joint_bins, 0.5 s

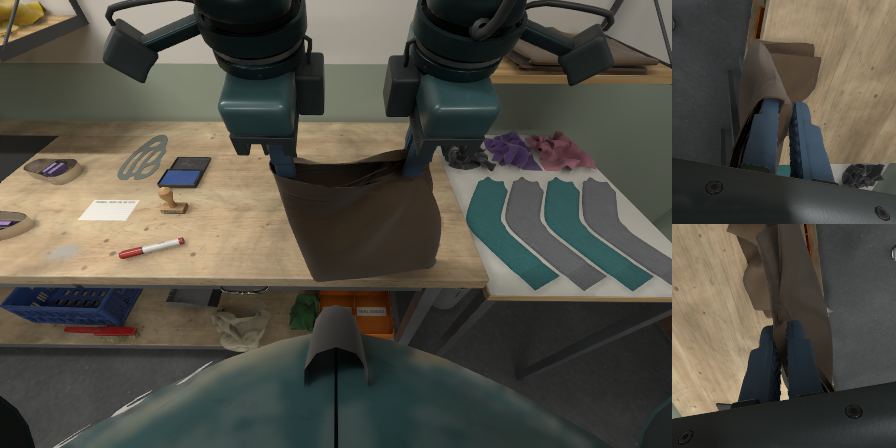R joints 132 33 -101 120 -68 83 172, 366 -87 997, 26 0 -97, -97 -2 -26, 7. L joints 123 27 -91 117 108 -90 -1, 364 56 1000, 26 1 -97, 97 0 26, 10. Torso joints 505. Base. Head 0 49. Camera 108 0 1184, 66 0 -75, 0 -100 0

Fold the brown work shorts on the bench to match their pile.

126 125 127 111 122 131 115 13 127 127 127 112 121 125 114 13 128 128 128 128 128 128
